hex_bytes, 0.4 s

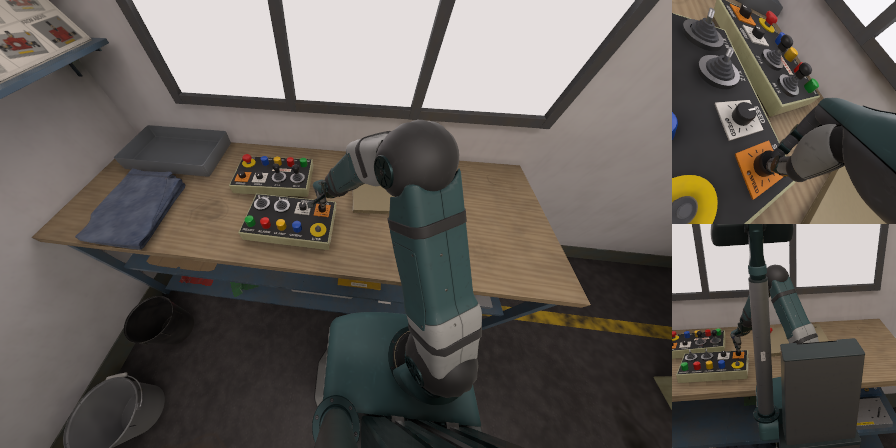R -54 657 550, 0 100 0, -39 -1 92, 0, tips 16 38 125, 17 51 125, 7 44 74. Base. Camera 748, 0 82 57, 100 0 0

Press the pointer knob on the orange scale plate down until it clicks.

7FE7FB8A7800800800FFF8078807CC8127747CE8007FF7D8800800800
